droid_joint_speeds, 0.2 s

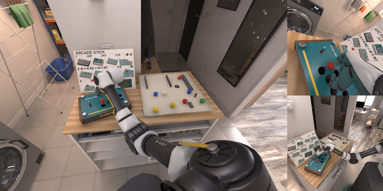R joints 42 0 81 13 -86 -19, 631 -192 86, 0 0 -100, 93 37 0, 17, tips 17 25 106, 17 70 108, 7 44 65, -10 42 57, -22 41 52. Torso joints 364. Base. Head -38 42. Camera 73 -54 610, 57 -46 -69, -61 -79 2

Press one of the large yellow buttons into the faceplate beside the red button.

[-0.49, 0.21, 0.89, -0.14, -0.29, 0.58, 0.84, 0.000, 0.000, 0.000, 0.000, 0.000, 0.000, 0.000, -0.005, 0.020, 0.001, -0.004, 0.015, 0.004, -0.018, 0.010, 0.000, 0.000, 0.000, 0.00, 0.00, 0.00]
